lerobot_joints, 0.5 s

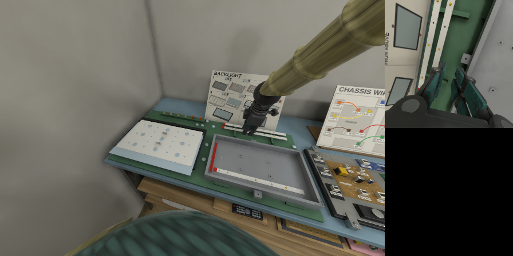R joints 154 -7 25 115 -18 -26 117, 666 34 88, 24 6 -97, -94 -22 -25, 23. Torso joints 486. Base. Head 30 42. Camera 122 42 522, 64 37 -67, 50 -87 0
{"j1.pos": 154.0, "j2.pos": -6.6, "j3.pos": 24.7, "j4.pos": 114.9, "j5.pos": -18.0, "j6.pos": -25.7, "j7.pos": 116.7, "grip.pos": 20, "t1.pos": 486.2, "forward.pos": 0.0, "left.pos": 0.0, "turn_left.pos": 0.0, "pan.pos": 29.9, "tilt.pos": 42.0}

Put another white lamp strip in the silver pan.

{"j1.pos": 149.8, "j2.pos": -9.2, "j3.pos": 22.4, "j4.pos": 110.6, "j5.pos": -18.9, "j6.pos": -21.2, "j7.pos": 116.9, "grip.pos": 20, "t1.pos": 486.0, "forward.pos": 0.0, "left.pos": 0.0, "turn_left.pos": 0.0, "pan.pos": 29.9, "tilt.pos": 42.0}
